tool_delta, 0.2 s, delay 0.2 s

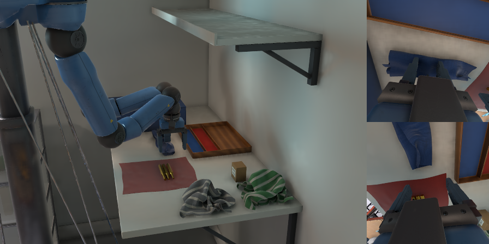R -53 654 1449, 0 100 0, 97 0 23, 90. L -86 679 1622, 1 100 1, 23 1 -97, 48. Base. Camera 709, 0 35 94, 100 1 0

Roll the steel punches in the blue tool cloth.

R500500500 L523500502500500500500 B500500500
